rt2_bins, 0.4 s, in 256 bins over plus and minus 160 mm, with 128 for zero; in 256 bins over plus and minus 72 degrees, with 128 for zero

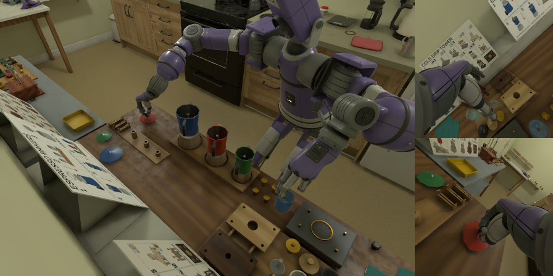R 528 -473 47, 0 0 -100, 37 -93 0, 15, tips 15 31 124, 23 59 125, 5 62 125, -10 43 56. L 460 340 302, 0 0 -100, -100 0 0, 93, tips 15 7 125, 24 -101 125, 6 -101 125, -10 -40 66. Base. Camera 865 512 832, -42 -58 -70, -81 59 0

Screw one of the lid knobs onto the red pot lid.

0 128 127 127 127 128 99 255 128 128 128 128 128 128 128 128 128 128 128 128 128 128 128 128 128 128 7 128 128 128 128 128 128 128 128 128 128 128 128 128 128 128
